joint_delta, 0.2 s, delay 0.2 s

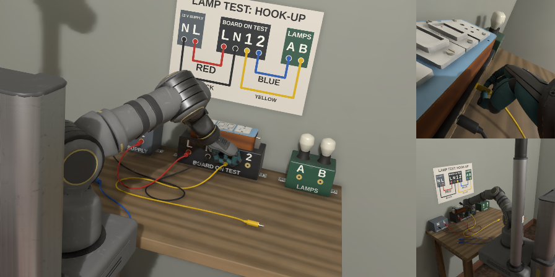R joints 37 68 48 70 82 -61 -42, 646 -176 34, 43 2 -90, -3 -100 -3, 1, tips 13 29 90, 15 48 91, 5 38 53. Torso joints 519. Base. Camera -638 -376 596, 92 19 -35, 25 -96 13

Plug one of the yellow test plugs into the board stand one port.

R511490500522497506508499t504515492i504484489m500500499 B500500500
